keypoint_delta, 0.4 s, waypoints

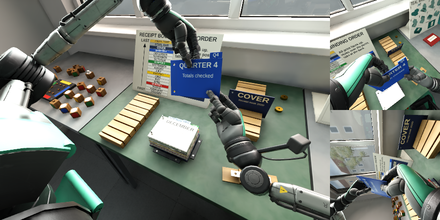R 96 271 324, -56 -50 66, 49 44 75, 0, tips 16 39 124, 23 53 125, 6 53 126, -10 40 64, -21 39 58. L 48 207 393, 18 84 -51, -62 -31 -72, 1, tips 15 -37 124, 23 -54 125, 7 -52 125, -10 -43 56, -22 -42 51. Base. Head 38 36. Camera 1240, -8 70 71, 99 12 0

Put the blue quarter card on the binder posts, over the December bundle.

R484516478510510518509514515t502521491i498489495m499488494r500500496l501501497 L509478517497503500507506513t499505500i500495500m500493500r500501500l500500500 B500500500
